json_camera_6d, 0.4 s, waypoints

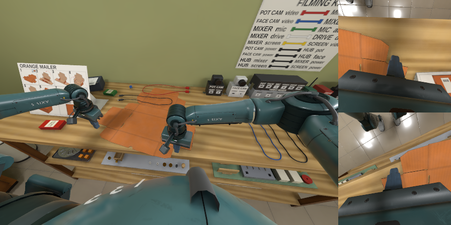R 35 164 501, 5 73 68, -95 -18 26, 0. L -384 71 596, -6 71 70, -95 -26 18, 0. Base. Head 12 44. Camera 508, 0 -72 -70
{"right": {"position": [0.035, 0.164, 0.501], "rotation": [-0.311, 0.657, -0.687, -0.949, -0.179, 0.259], "gripper": 0.000}, "left": {"position": [-0.384, 0.071, 0.596], "rotation": [-0.311, 0.651, -0.692, -0.948, -0.262, 0.180], "gripper": 0.000}, "base": [0.000, 0.000, 0.000], "head": [0.214, 0.770]}

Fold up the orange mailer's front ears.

{"right": {"position": [0.031, 0.186, 0.523], "rotation": [-0.310, 0.657, -0.687, -0.949, -0.178, 0.259], "gripper": 0.000}, "left": {"position": [-0.381, 0.093, 0.620], "rotation": [-0.311, 0.651, -0.693, -0.948, -0.262, 0.180], "gripper": 0.000}, "base": [0.000, 0.000, 0.000], "head": [0.214, 0.770]}
